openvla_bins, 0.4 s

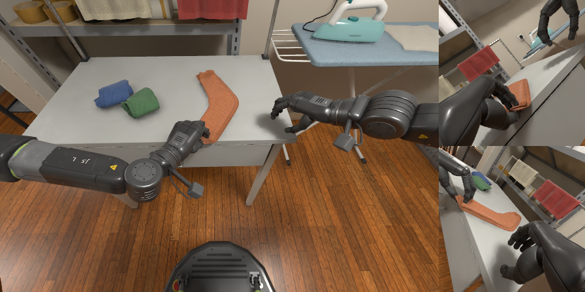R 182 -70 502, -27 30 91, -66 -75 5, 40, tips 15 19 125, 21 74 125, 4 75 125, -13 75 122, -27 77 109. L -47 -24 520, 27 -2 96, -36 93 12, 6, tips 15 -35 124, 21 -56 125, 4 -57 125, -13 -50 122, -28 -59 109. Base. Head 0 46. Camera 1251, 0 -57 -82

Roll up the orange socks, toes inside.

128 128 128 128 128 128 107 128 128 128 128 128 128 128 128 128 128 128 128 128 128 128 128 127 127 127 128 128 0 128 123 128 128 133 128 128 133 128 128 128 128 128 133 128 128 128 128 128 128
